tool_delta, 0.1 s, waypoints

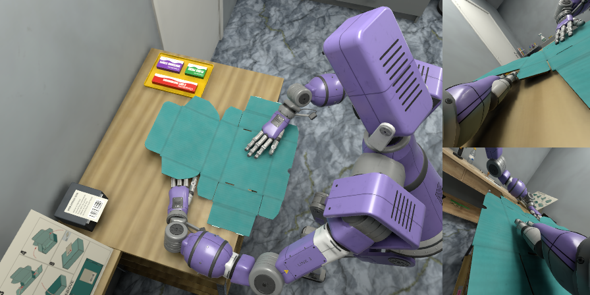R 156 1174 631, -22 96 -20, -67 -29 -68, 30, tips 55 104 75, 27 143 96, 4 155 100, -18 145 97. L -147 1176 443, -2 89 45, 4 45 -89, 29, tips 55 -104 74, 27 -142 98, 5 -153 102, -18 -145 97. Base. Camera 1994, -1 88 47, 100 2 0

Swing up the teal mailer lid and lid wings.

R501495507505501500486t500500500i499497504m500492508r500494506 L505490464499518515501t500500501i500498497m500501500r500500500 B500500500
